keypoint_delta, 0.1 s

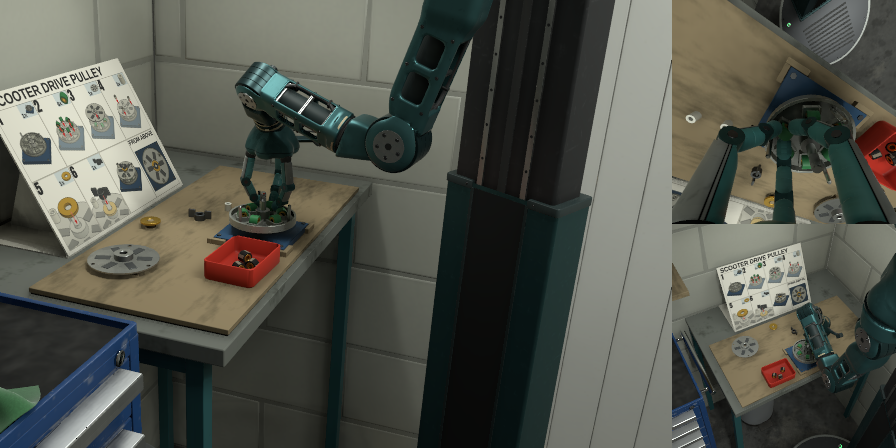R -92 526 1419, 0 100 0, -29 0 -96, 12, tips 0 -12 151, 13 8 152, -14 8 152. Base. Camera 594, 2 37 93, 100 -6 0

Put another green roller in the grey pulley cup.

R500501500501500504499500496t500499500i502501500m498501500 B500500500
